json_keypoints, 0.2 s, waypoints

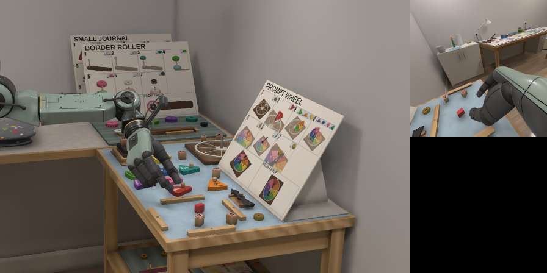R 597 -237 77, 60 -39 -70, -55 -83 0, 19, tips 19 30 148, 20 83 150, 8 52 90, -13 48 79. Base. Camera 226 -1812 690, 27 92 -29, 96 -27 4
{"arm": {"points": [525.6, -190.1, 160.6, 607.9, -221.0, 76.8, 586.6, -253.2, 76.6], "thumb": [19.0, 29.8, 148.4], "index": [19.9, 82.9, 150.1], "middle": [8.4, 52.0, 89.9], "ring": [-13.4, 48.4, 79.4]}, "base": [0.0, 0.0, 0.000]}

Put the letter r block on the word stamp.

{"arm": {"points": [533.3, -237.7, 153.2, 615.9, -269.9, 70.0, 594.2, -301.9, 69.8], "thumb": [19.2, 29.5, 148.4], "index": [20.0, 83.0, 149.4], "middle": [8.3, 52.1, 90.1], "ring": [-13.5, 48.4, 78.5]}, "base": [-0.6, 0.0, 0.000]}
